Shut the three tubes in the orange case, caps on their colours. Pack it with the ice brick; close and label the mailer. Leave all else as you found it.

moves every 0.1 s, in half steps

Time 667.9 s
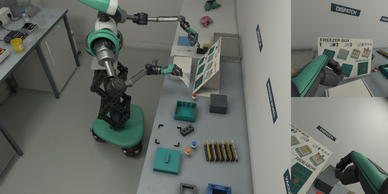C545 R544781583579560487559420489000t516540623i523551625m506551623r490543556l478542551e441754524 L577778668485571431402500521000t515458623i524450625m506450625r490458560l479460555e480752730

R471504615500498492500e539568557
R493508619499498494500e548572574
R510512617499498494500e551572587
R520512617499498494500e553564595
R524514616499500494500e550554599
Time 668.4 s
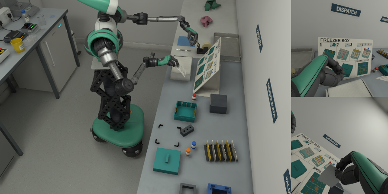C545 R542783612583555487554416490000t516540623i523551625m506551623r490543556l478542551e453771543 L577778668485571431402500521000t515458623i524450625m506450625r490458560l479460555e479752730

R526512616499500494500t499508498m500495498e547542604
R526514616499498494500e543532605
R526514616499498494500e539524606
R527514614499498494500t499509497m499494497e534516608
R527512614499498494500e530506611
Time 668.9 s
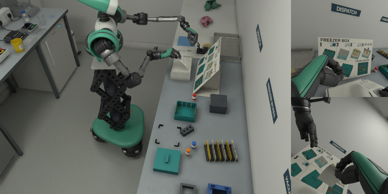C545 R550786641586550487549413491000t515540624i523552625m506551624r490543556l478542551e464779570 L577778668485571431402500521000t515458623i524450625m506450625r490458560l479460555e479752730

R524512607501498494500e523500605
R514508570501498496500
hold
hold
hold
